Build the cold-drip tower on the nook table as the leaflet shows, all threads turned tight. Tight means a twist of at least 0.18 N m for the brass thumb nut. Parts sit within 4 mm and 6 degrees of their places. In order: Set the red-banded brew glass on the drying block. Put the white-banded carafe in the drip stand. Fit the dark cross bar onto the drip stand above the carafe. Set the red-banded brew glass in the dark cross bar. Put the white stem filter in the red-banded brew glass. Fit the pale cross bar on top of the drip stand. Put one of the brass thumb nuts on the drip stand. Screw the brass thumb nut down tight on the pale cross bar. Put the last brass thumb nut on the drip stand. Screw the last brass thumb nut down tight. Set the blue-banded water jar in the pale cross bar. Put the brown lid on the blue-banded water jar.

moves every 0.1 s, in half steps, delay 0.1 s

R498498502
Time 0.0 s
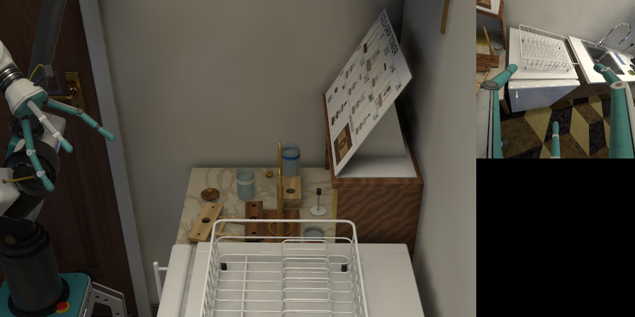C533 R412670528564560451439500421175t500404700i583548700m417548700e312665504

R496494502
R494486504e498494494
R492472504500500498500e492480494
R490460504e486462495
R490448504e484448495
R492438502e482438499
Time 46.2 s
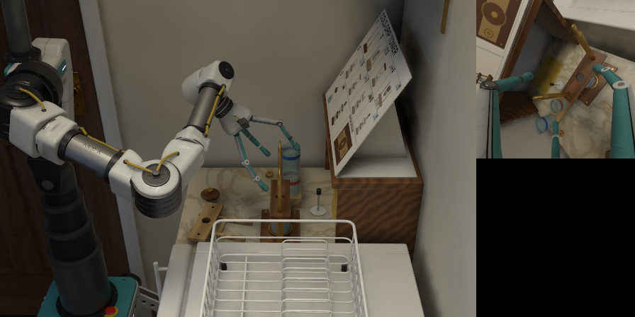C533 R520723601567574494426567506151t500442699i581547699m419547699e454683520

R432438611498504490500t500504500i488493503m512493503e555376597
R440460611499504488500i498499500m502499500e547376608
R457490610499504488500t500505500i497498499m503498499e536386618
R488538584497504488500t500503500i495497498m504498498e523430599
R520582549499504488500i491495499m508495499e513488565
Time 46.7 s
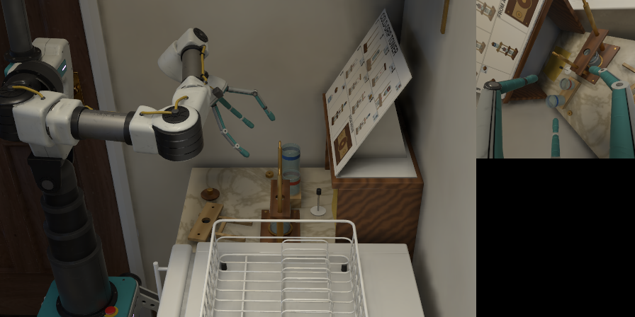C533 R508712623572569492432573507137t500450699i576544700m424544700e465660541

R543610516498504490500i490494500m509495500
R554622495500502492500i489494500m510494500
R557618489500502492500i489494500m510494500
R553610487500500492500i489494500m510494500
R543588490i489494500m510494500
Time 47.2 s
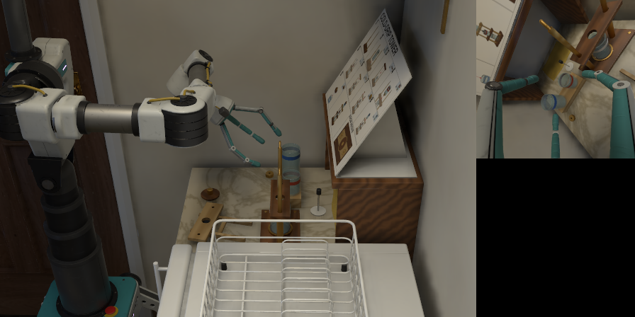C533 R516732628577563489437577509111t500452699i558534699m439535700e466664550

R530564493500500496500i489494500m510494500
R516536497i489494500m510494500
R506518500i496497500m510495500
Ri496497500m504498500
Rt500501500i499499500
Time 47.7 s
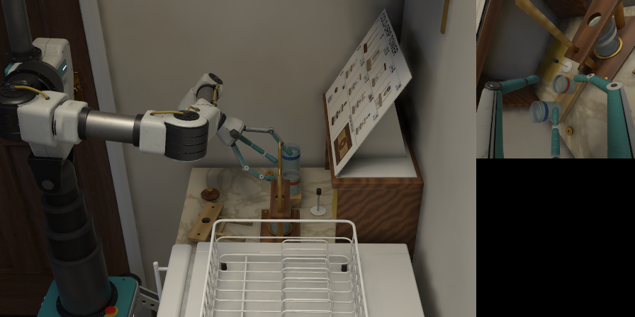C533 R522745627578561489439579509087t500452699i543525699m455526700e466672550

Rt500510499i488493499m510494499
Rt500501500i499500500m502499500
Rt500498500
hold
Rt500498500
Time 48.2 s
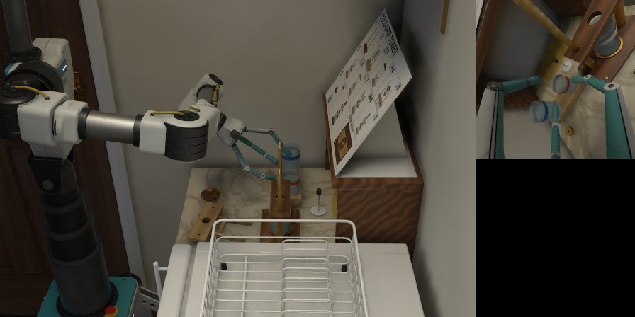C533 R522745627578561489439579509079t500455699i539523699m460523699e466672550

hold
hold
R512508499
R528520497498500498500e500504504
R542532494
R548536494
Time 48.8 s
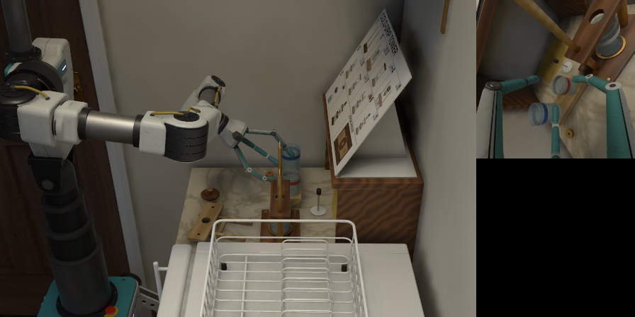C533 R525747626578561489440579509082t500453699i541524699m459524700e466672550

R546534494
R538528494
R524518497
hold
hold
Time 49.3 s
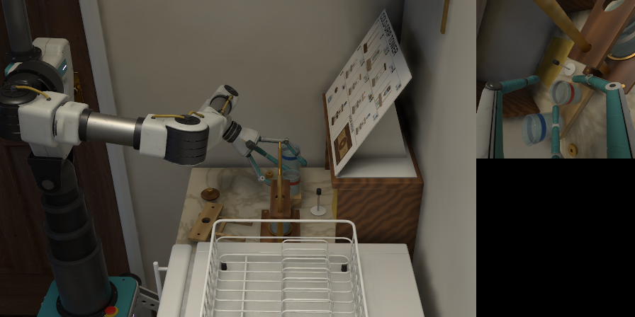C533 R533753625579561488440580508082t500453699i541524699m459524700e465675551

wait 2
Ri491494500m510494500
hold
Ri491495500m510494500
Ri495497500m505497500
Ri496498500m505497500
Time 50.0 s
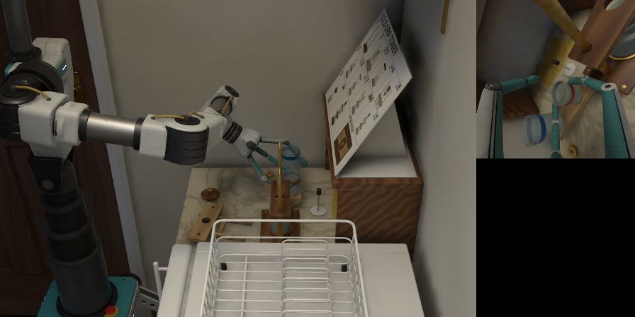C533 R533753625579561488440580508068t500453699i532518699m468518700e465676551

Ri493497500m508496499
Ri490496499m510496498
Ri489496499m511496498
Ri488497498m512497497
Ri487497497m514498497
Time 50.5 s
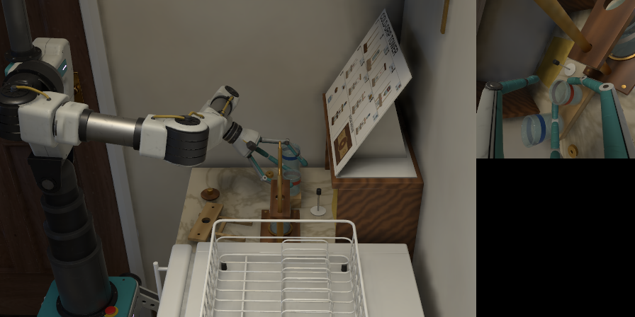C533 R533754625579561488440580508066t500453699i531517700m469516700e465676551

Ri486498497m514499497
hold
hold
R498476502
R498454502
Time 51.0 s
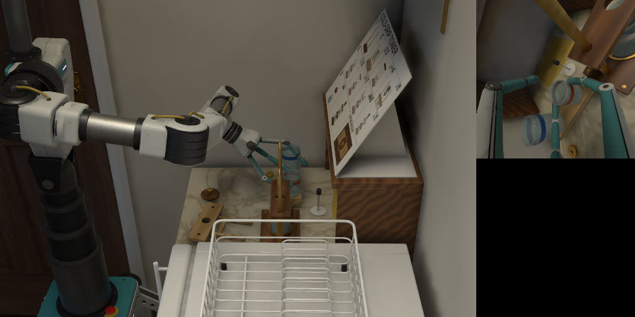C533 R533753625579561488440580508066t500453699i531517700m470517700e465676551

R494428502
R486414499
R468412496
R456418490e499450476
R454438490
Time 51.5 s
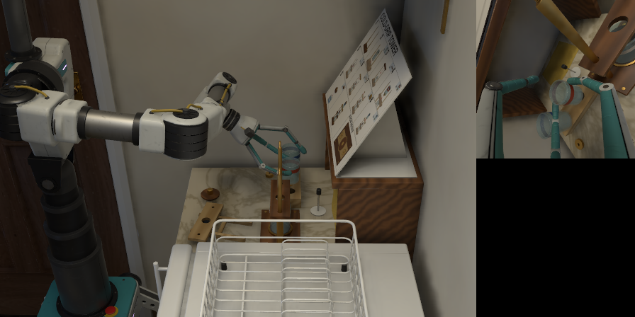C533 R532741625579560489440580508066t500453699i531517700m470517700e466669548

R462454492
R468468494
R468472492
R453466480500498500500
R440456467
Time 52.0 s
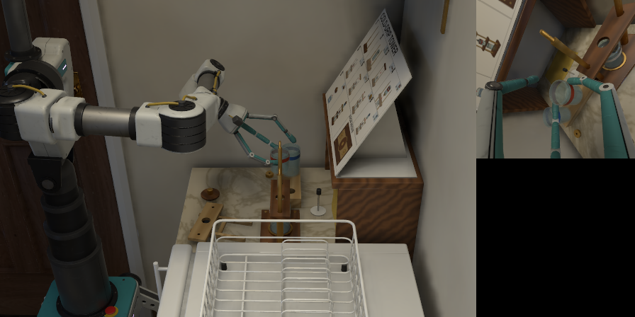C533 R524732623579561489440580508066t500453699i531517700m470517700e465663545

R426452448498496500500
R423456436
R433466439498498500500
R448476449500498500500e481476445
R466486464e484484459
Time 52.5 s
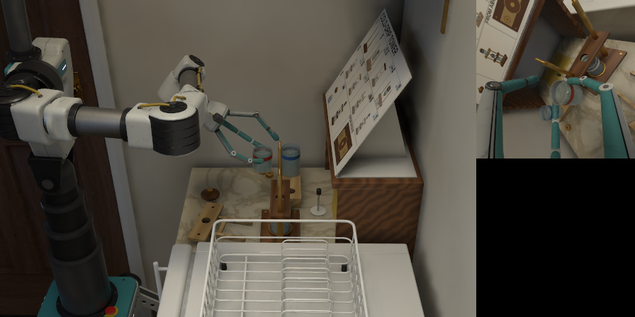C533 R511724613579560490440580507066t500453699i531517700m470517700e463658534

R475490473
R478488463498498500500
R479486447
R504486424498496500500
R536488412500496500500
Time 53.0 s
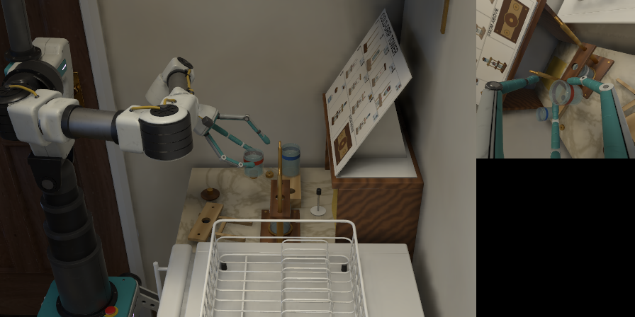C533 R506721604579560491440580506066t500453699i531517700m470517700e459655525

R570494419500496500500e445490407
R587498436e457494434
R582500460e474496461
R565500477500498500500
R539500488
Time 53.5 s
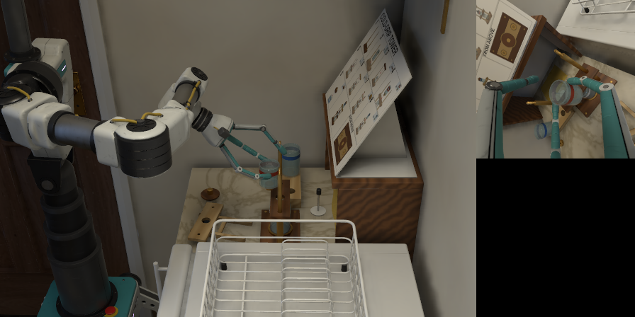C533 R518721589579560493440580504066t500453699i531517700m470517700e450653510

hold
R504498500
hold
hold
hold
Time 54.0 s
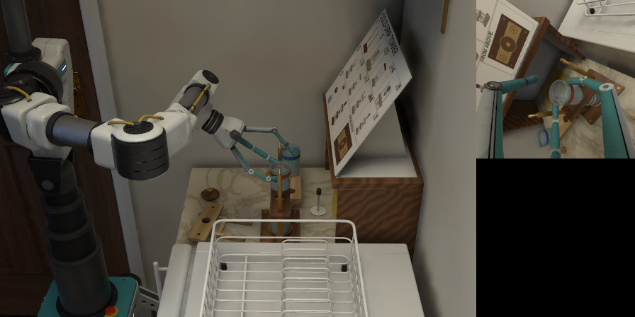C533 R523721588579560494440580504066t500453699i531517700m470517700e449653508

hold
R496510504498500498500
R496524506
R496536506
R498538504500500498500
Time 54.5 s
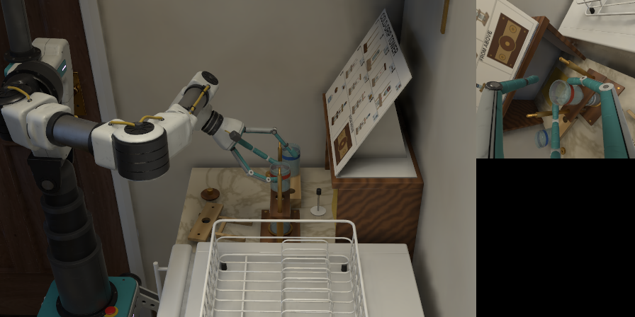C533 R523722588580560493440580504066t500453699i531517700m470517700e450654509

R498536502
R496534502
R496522502
hold
hold
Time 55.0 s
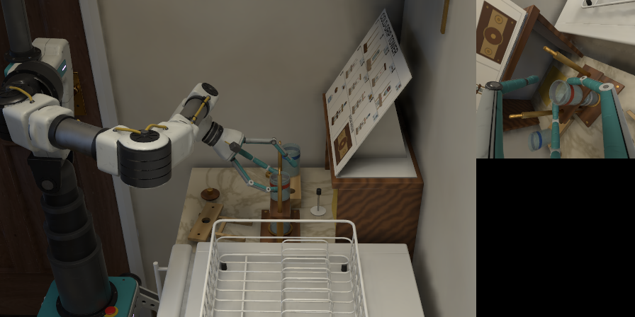C533 R523730588580559494441580504066t500453699i531517700m470517700e450659509

hold
hold
Ri511506501m489506501
Ri512507501m488507501
Ri512507501m488507501
Ri509505499m491505499
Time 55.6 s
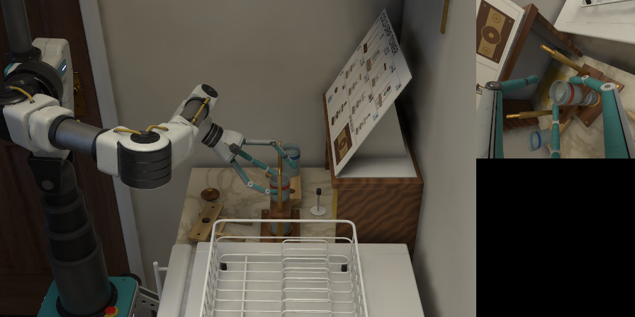C533 R523730588580559494441580504077t500453699i538521701m462522700e450659509

R500498502i502502499m497502499
Ri499500499m500500499
Rm502499500
hold
hold
R480486503t500503500i498499500m502499500e496488496
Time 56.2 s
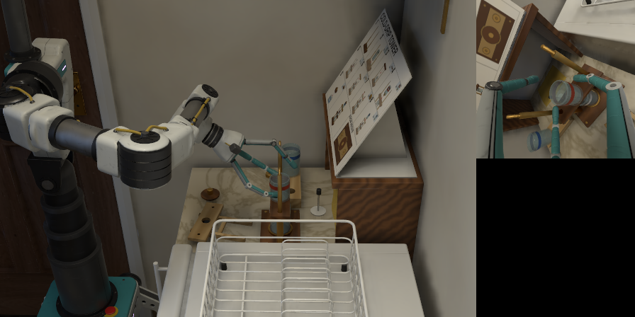C533 R523731588580559494441580504085t500453699i543525700m457525700e450660509

R462472506t500508500i493496500m507496500e496478498
R439456517500504502500t500512500i490494500m510494500
R428452531502508504500t500512500i489494500m510494500
R433462555505520510500t500512500i489494500m511494500
R446480575507530514500t500511500i489494500m511494500
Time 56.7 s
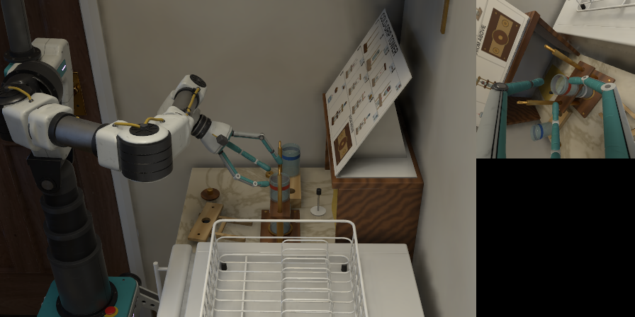C533 R514724591579560492440580506059t500467699i532518700m468519700e451656510

R461496592507538516500t500505500i490495500m510494500
R475508601507542516500t500504500i495497499m505497499e565508649
R491518600507546516500i497498499m503498499e554490655
R509526595505548514500t500510498i490494497m510494497e542478656
R534536582504546510500t500503499i496498499m504498499e531494642
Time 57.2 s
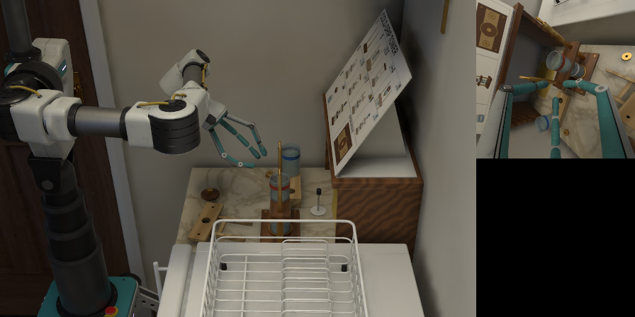C533 R507726607567570476436572527035t500477699i521512699m479512699e463657535

R559544565502544508500t500498501i502501501m498501501
R584552544502538506500
R601554527502532504500t500497501
R609556515502528502500
R614556508500524502500
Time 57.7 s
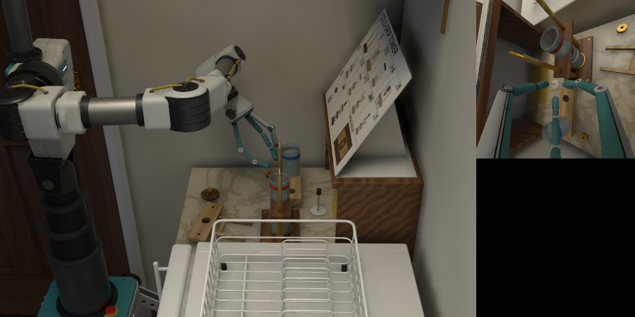C533 R520736617554574459442568546035t500476700i520512699m479512699e467660560

R612554504500522500500
R604550501498518500500
R584540500498514498500
R562530499500510498500
R536516500
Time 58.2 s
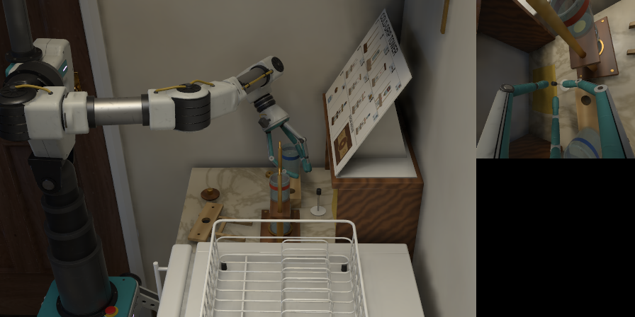C533 R541746617546574451449567553035t500476700i521512699m479512699e467668576

hold
R504500500
hold
hold
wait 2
R506512492
